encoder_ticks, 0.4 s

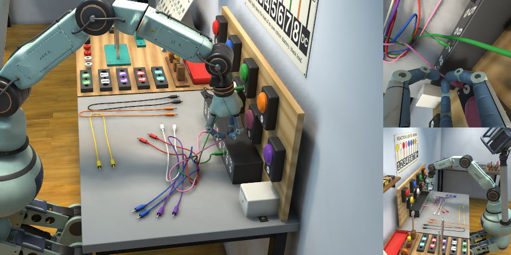R joints 16 30 72 8 55 -19, 607 -157 124, 20 0 -98, 98 0 20, 10, tips 0 -23 133, 8 0 136, -8 1 136. Torso joints 105. Base. Camera 202 -1495 988, 18 84 -52, 98 -19 4
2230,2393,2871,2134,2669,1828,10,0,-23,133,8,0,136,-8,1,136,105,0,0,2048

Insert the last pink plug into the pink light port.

2233,2408,2852,2136,2673,1825,0,0,-23,133,-3,-2,129,3,-1,129,105,0,0,2048
